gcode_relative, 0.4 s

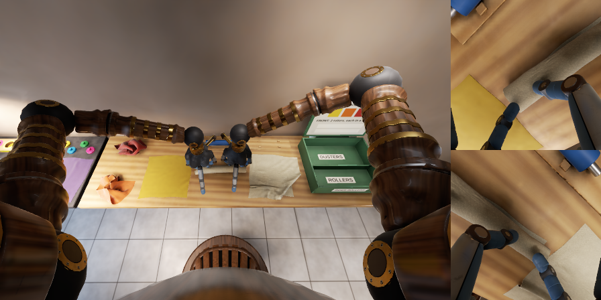R 561 -57 60, 9 0 -100, -11 -99 -1, 40, tips 0 -30 179, 146 0 157, 0 30 179, -146 0 158. L 553 123 53, 8 -1 -100, 10 -99 2, 38, tips 0 28 178, 146 0 157, 0 -29 179, -146 0 157. Base. Head 0 56. Camera 109 1 872, 55 0 -83, 0 -100 0

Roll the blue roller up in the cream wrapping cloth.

T1 G91 G1 X-5.5 Y0.9 Z-6.5
T2 G91 G1 X17.5 Y0.7 Z-0.8 A0.0 B0.0 C0.0 S40.8
T2 M100 (thumb) 0.0 1.5 0.1
